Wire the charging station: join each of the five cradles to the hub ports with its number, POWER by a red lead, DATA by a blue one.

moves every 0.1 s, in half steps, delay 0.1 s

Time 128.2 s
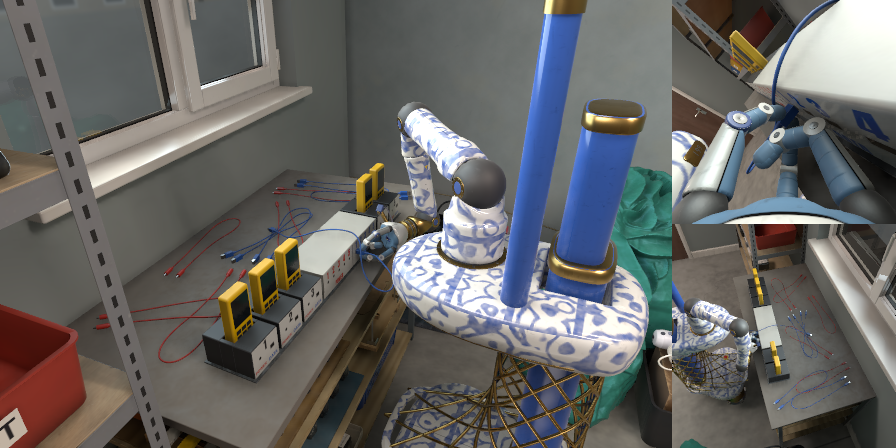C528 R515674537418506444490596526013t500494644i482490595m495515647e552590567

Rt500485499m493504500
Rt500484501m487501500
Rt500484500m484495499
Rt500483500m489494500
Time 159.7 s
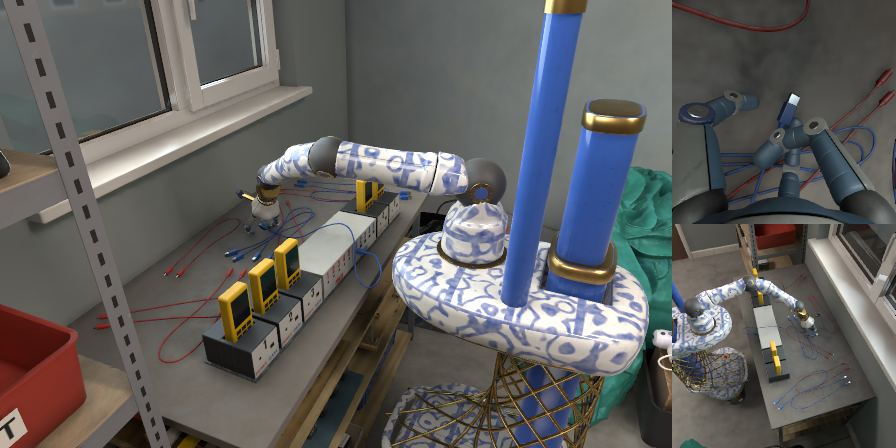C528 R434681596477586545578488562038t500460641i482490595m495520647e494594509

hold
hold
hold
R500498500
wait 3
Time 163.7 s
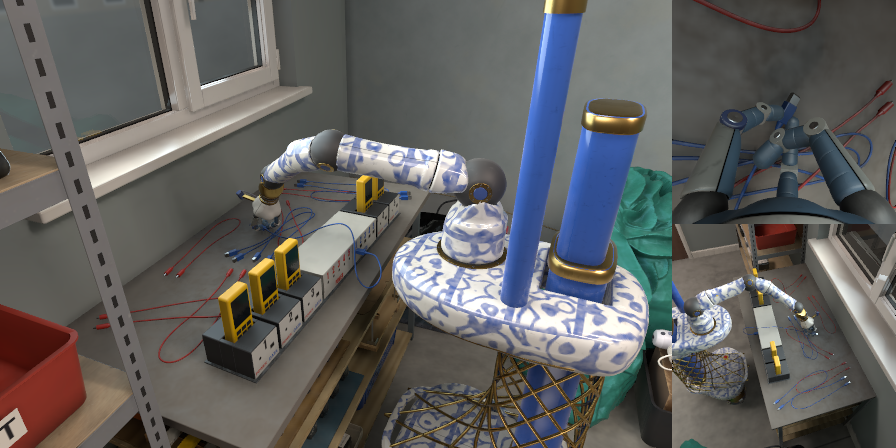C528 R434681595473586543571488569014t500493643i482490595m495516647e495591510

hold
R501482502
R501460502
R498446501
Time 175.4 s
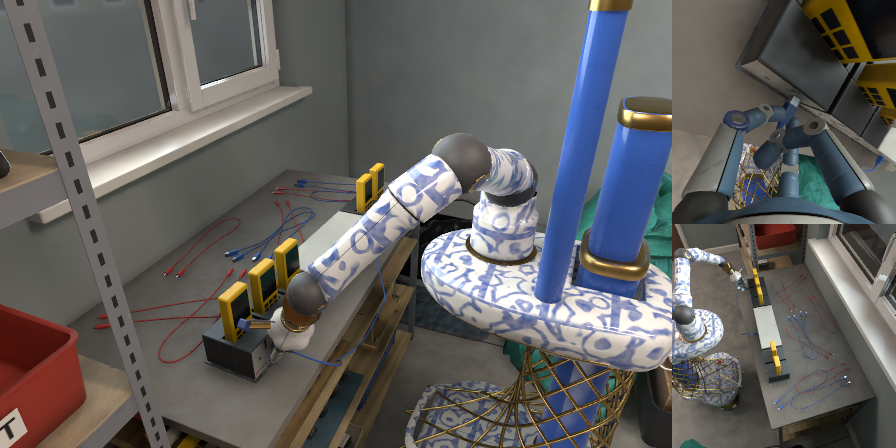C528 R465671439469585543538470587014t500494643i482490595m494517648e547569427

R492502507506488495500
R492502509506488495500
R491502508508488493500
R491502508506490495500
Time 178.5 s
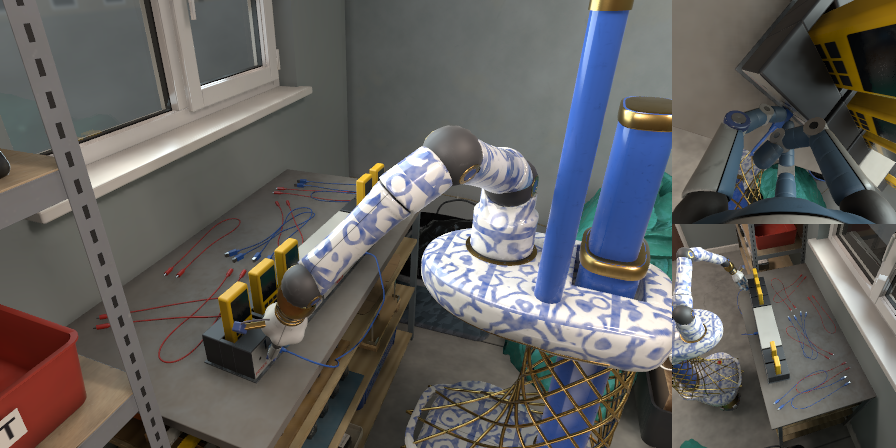C528 R461671440467586539522467592016t500495642i482490595m485515650e545567431

R495502504491518511500
R497502503488520510500
R498502501488518510500
R498502501492512507500
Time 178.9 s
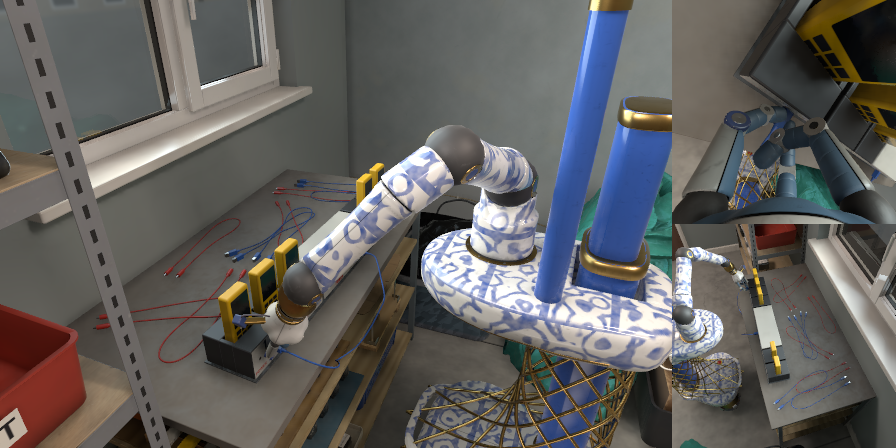C528 R462671441466587536536477590015t500495642i482490595m487516650e546567430

R497502500
hold
hold
R500502500
R502502499
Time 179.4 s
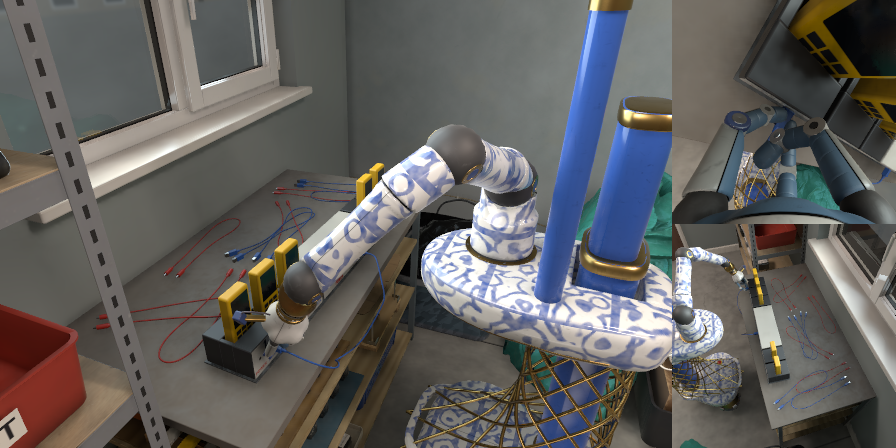C528 R462671440466587536538478590015t500495642i482490595m487517650e546567430

R503502497
R505502496
hold
hold
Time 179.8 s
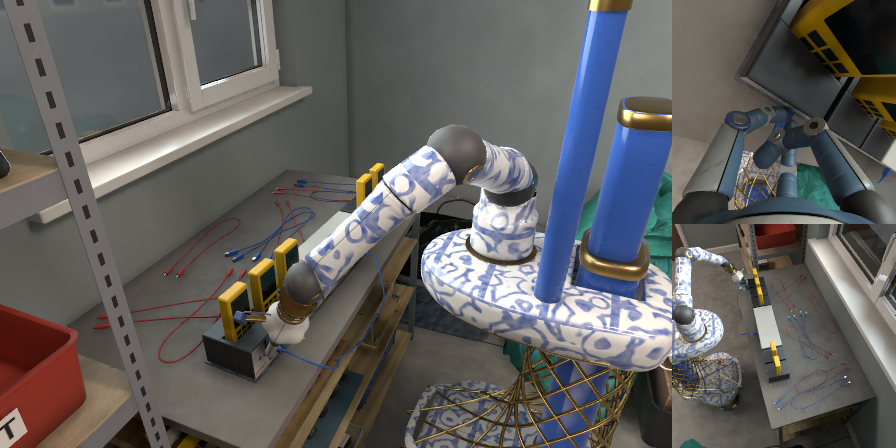C528 R462671440465587536538478590015t500496642i482490595m488517650e546567430

hold
R500502500
R497502503
R496502501
R496502501
hold
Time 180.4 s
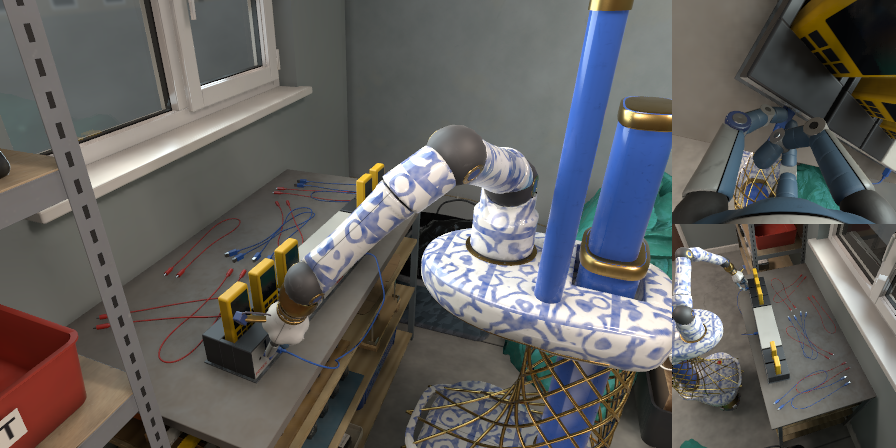C528 R462671440466587536538478590015t500496642i482490595m488517650e546567430

hold
R497502503502500506500
R495502504505500509500
R493502504505498509500
R491502505504498507500
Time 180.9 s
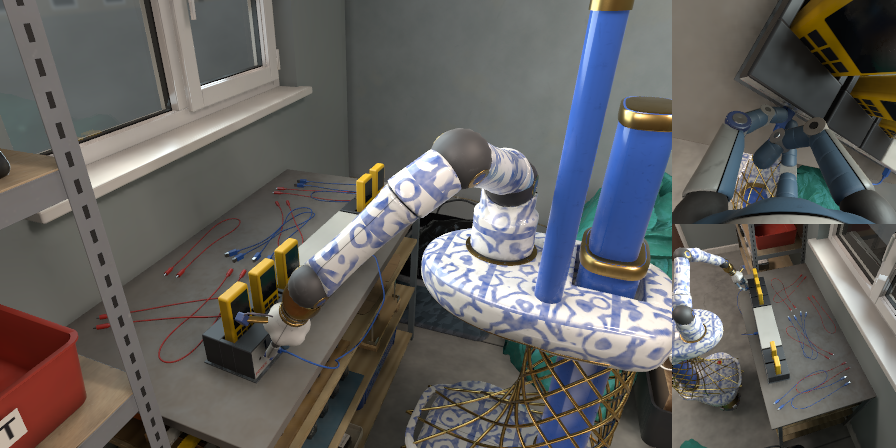C528 R462671440462584538539478589015t500496642i482490595m488518650e548568427

hold
R490502503
R490502506
R491502508
R491504508
R490504506
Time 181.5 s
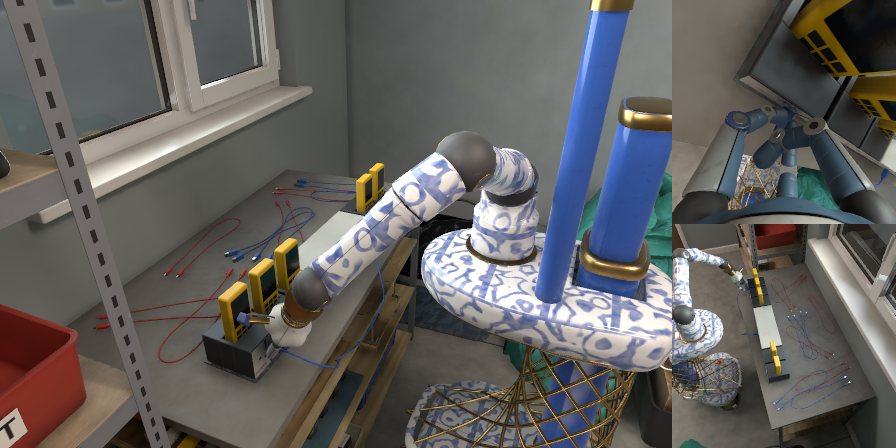C528 R462671440461584538539477589015t500496642i482490595m488518650e549568426

hold
R490502506
R490502506500500503500
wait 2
R495502504
R501502502
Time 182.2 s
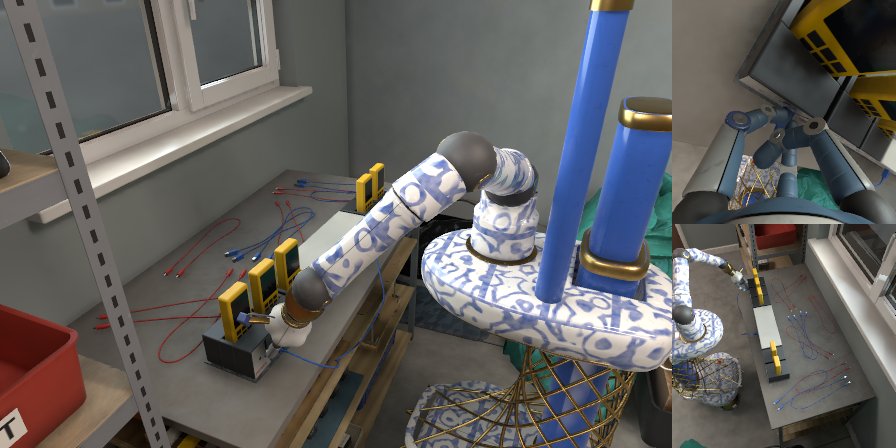C528 R462671440460583538539478589015t500496642i482490595m488518650e549568426

hold
R500504500
hold
hold
Rt500489498m497502500
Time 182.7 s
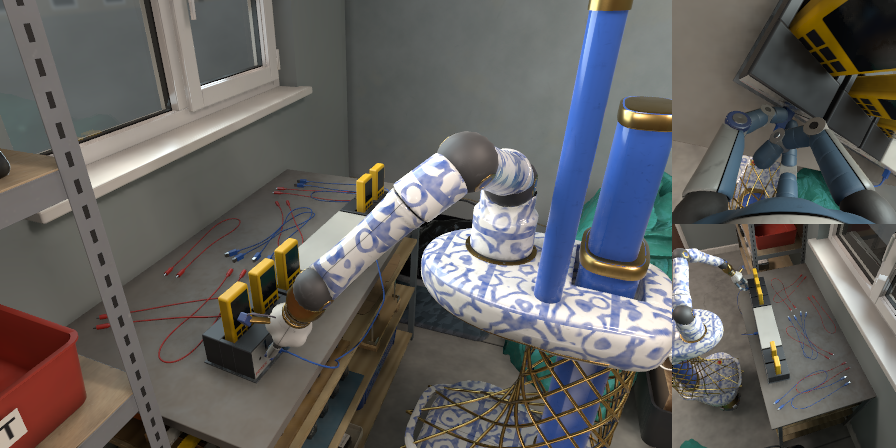C528 R462671440460583538539478589015t500496642i482490595m488518650e550568426

Rt500488500m494501500
R500502500t500487501m488497499
Rt500487500m485493499
Rt500485501m484492498
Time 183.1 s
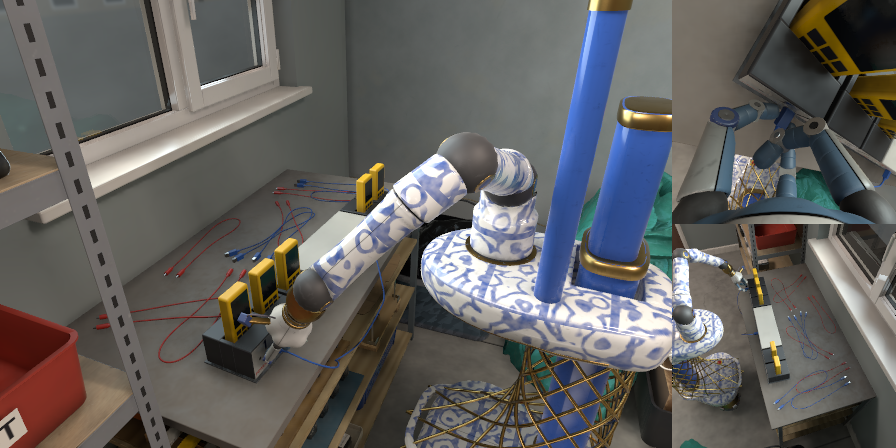C528 R462671440460583538539478589028t500482641i482490595m478516649e550569426

Rt500483502m491492497
Rt500483502m503494498
Rm509501500
Rm517506501
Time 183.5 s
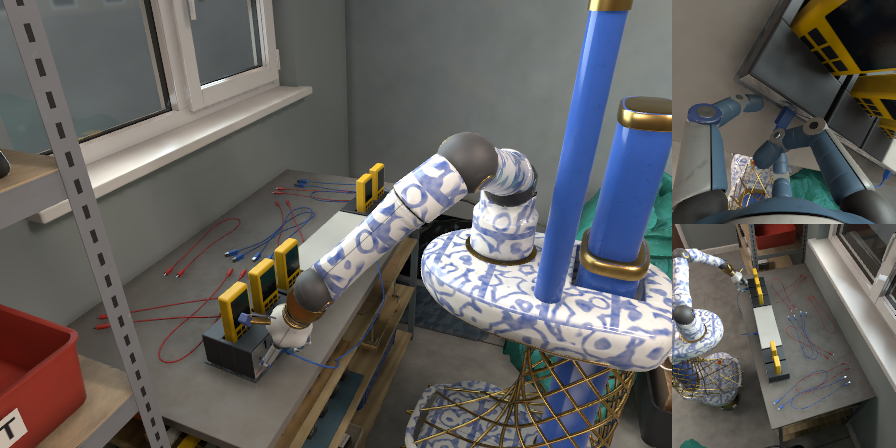C528 R462671440460583538539478589043t500462643i482490595m472510648e550569426

Rm517508501
Rt500500499m518508499
Rt500501499m522505496
Rm519499493
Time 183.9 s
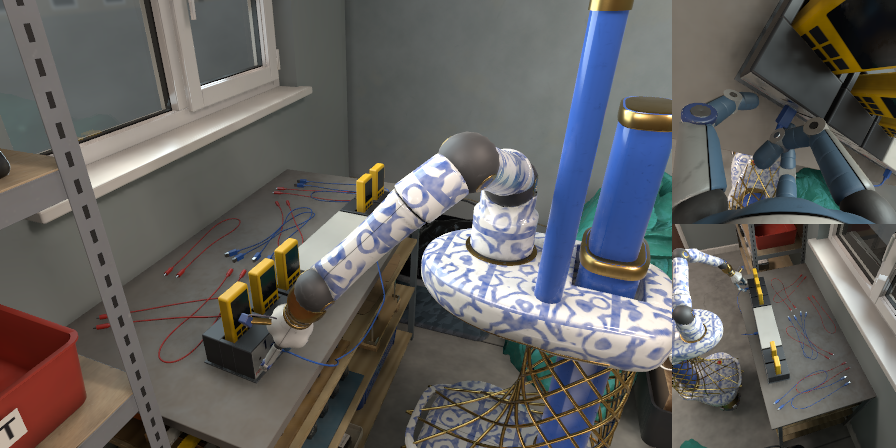C528 R462671440460583538539478589039t500461642i482490595m489521648e550568426

R500500500t500501499m499495498
R502498499m484491500
R506488495m484492500
R515478487m482493501
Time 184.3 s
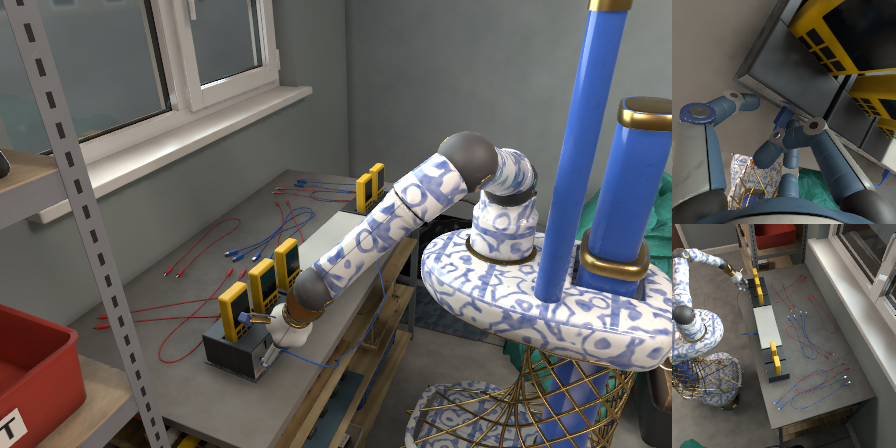C528 R462670440460583538539478589038t500462641i482490595m486517646e550568426

R523466478t500499501m480494501
R529452475m485495503
R536436472t500500501m499500501
R539426466t500501500m508502500
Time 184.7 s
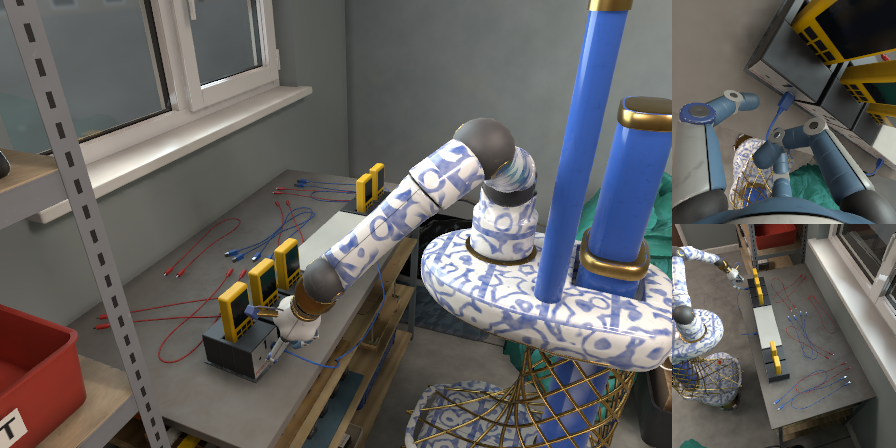C528 R469660435459583538539478590046t500461642i482490595m469510648e558560426

R541422465t500501499m510502499
R539422466t500501499m506501499
R531436471t500501499
R521454479t500501499
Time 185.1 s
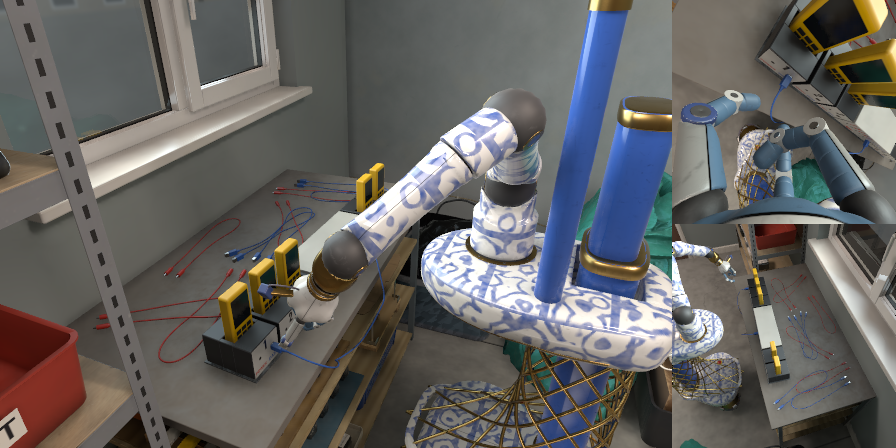C528 R477644427460583538539478590040t500463641i482490595m478512647e568551428

R511476488
hold
hold
hold
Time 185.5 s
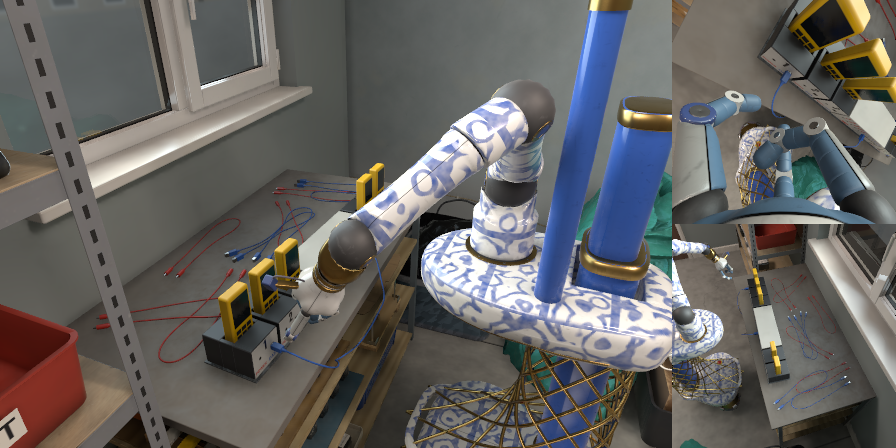C528 R478641426460583538539478589039t500463641i482490595m478512647e569550429

Ri500500501
Rt500494503i504502516m493504502
Rt500480507i527516545m477513505
Rt500466507i565538553m461523503
Rt500464503i577544536m459524498
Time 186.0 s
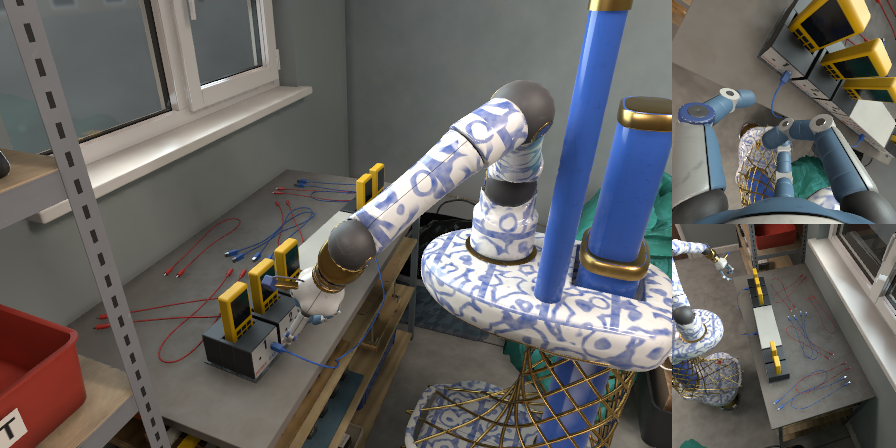C528 R478641426460583538539478589057t500444648i504503638m458524652e569550429

Rt500474499i566537509m471517494
Ri538521495
hold
R500498500m498501499
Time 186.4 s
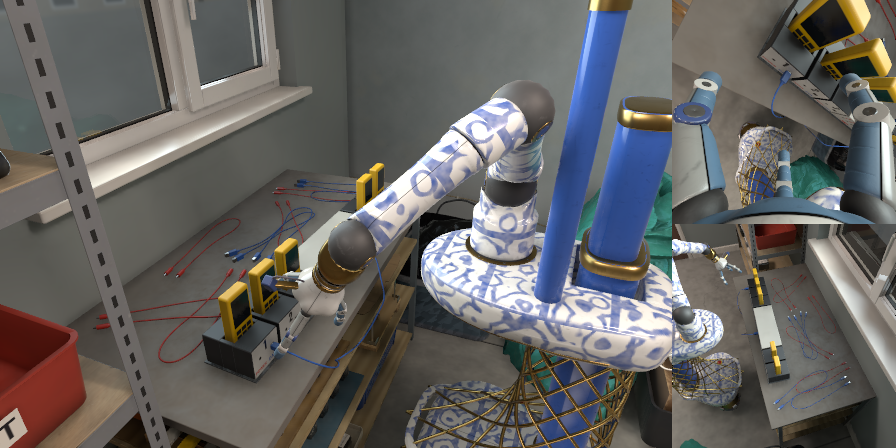C528 R478641426460583538539478589142t500418647i569540648m430541647e569550429

R501498504t500504500i499500499m502499500
R504496526500498500500t500510500i493496500m508496501
R506494553499494498500t500512500i490495500m511494500
R508490583499492498500t500510500i491495500m510494500e502454548
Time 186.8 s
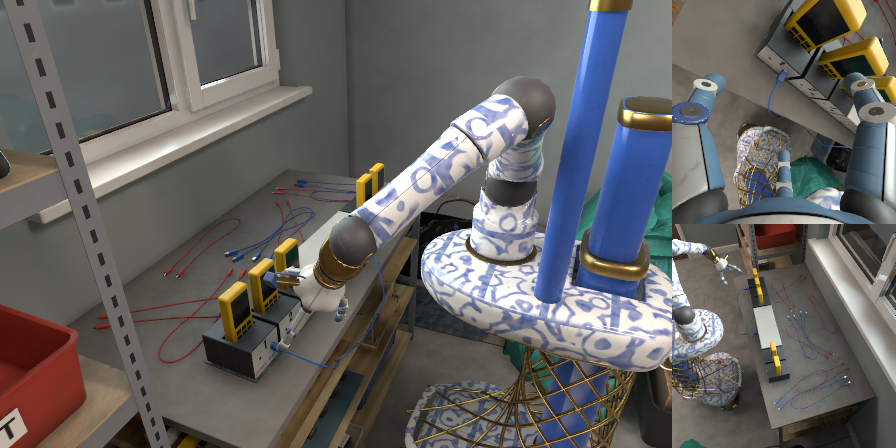C528 R479641432459584537537478590131t500427647i564537647m437537647e570547432

R510488607499490496500t500507499i491495499m509495499e502446561
R514488620499488496500t500505499i491495499m509494499e504448566
R515488624499488496500t500505500i491495500m510494500
R513488626499488496500t500506500i490494500m511494500
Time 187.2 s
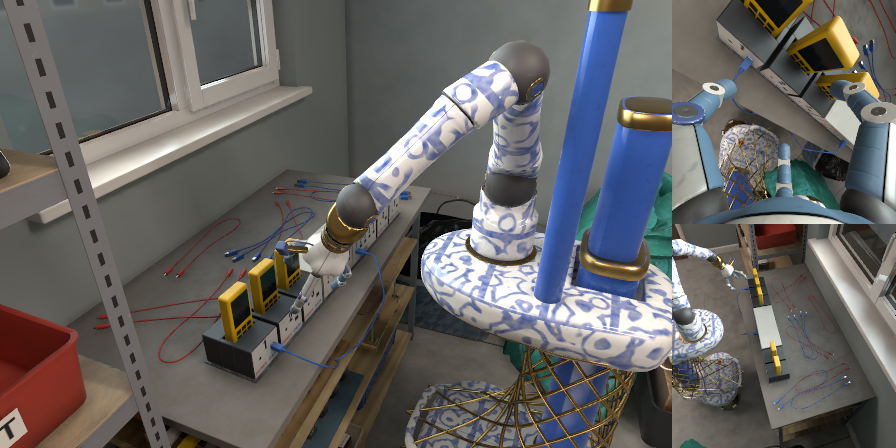C528 R482639456459585532528478593107t500436646i553531646m448530646e571535446

R512490627499488496500t500508500i489494500m511494500
R510494626499490496500t500508500i490494500m510494500
R512496627499490496500t500508500i490494497m510494495
R509498627499488496500t500508500i490494493m510494491
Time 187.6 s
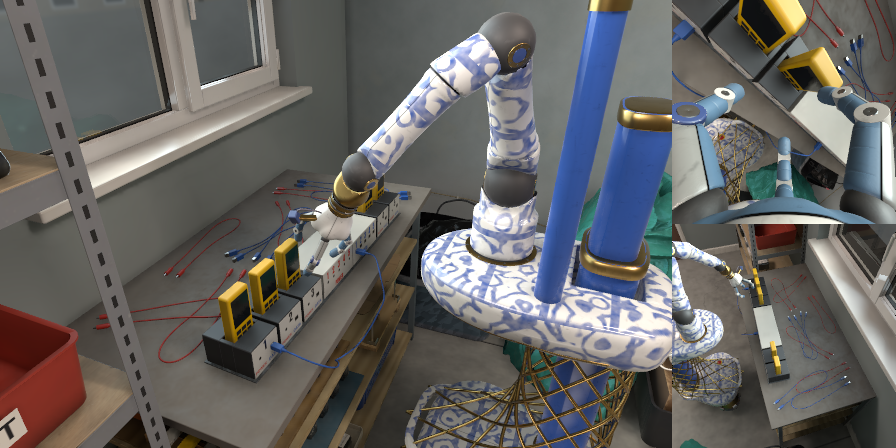C528 R485638484458587527519479596082t500445647i541523646m461522646e570527463

R506502627499488496500t500508500i490494490m511494488
R503506624499490496500t500509499i489494489m510494490
R499508622497490497500t500511493i490494492m510494494
R496510625497490497500t500512490i490494496m509494498e473502582
